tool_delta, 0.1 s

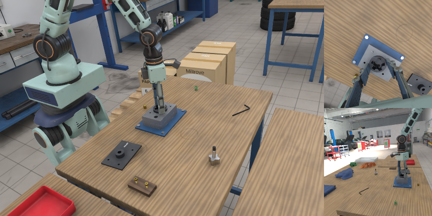R -66 521 864, -1 100 1, 23 1 -97, 57. Base. Camera 1477, -6 53 85, 99 11 0

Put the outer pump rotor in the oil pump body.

R499500499500500500487 B500500500
